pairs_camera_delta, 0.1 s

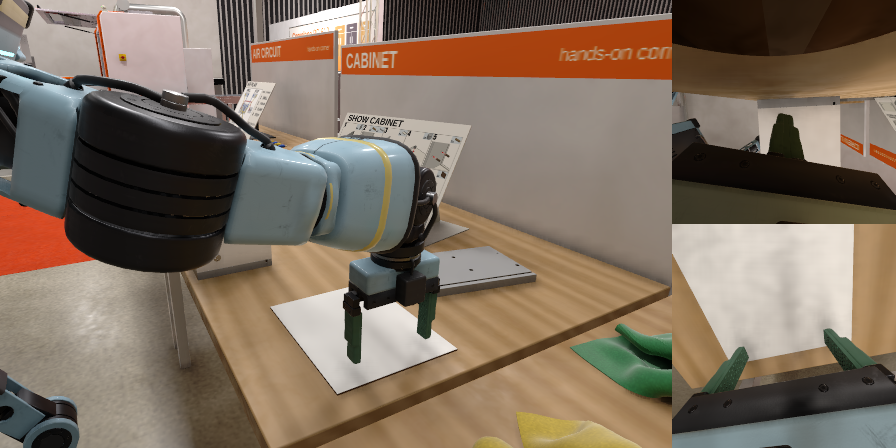R 75 158 592, -1 94 34, 88 -16 45, 106. L -359 -14 1066, 51 59 -62, 86 -39 34, 0. Base. Camera 1139, 1 -94 -33

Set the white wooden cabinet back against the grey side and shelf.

R: position x=+2 y=+20 z=+6 rotation rx=-0.5 ry=+0.0 rz=+0.3 | L: position x=+0 y=+0 z=+0 | base forward=+0 left=+0 turn_left=+0.0
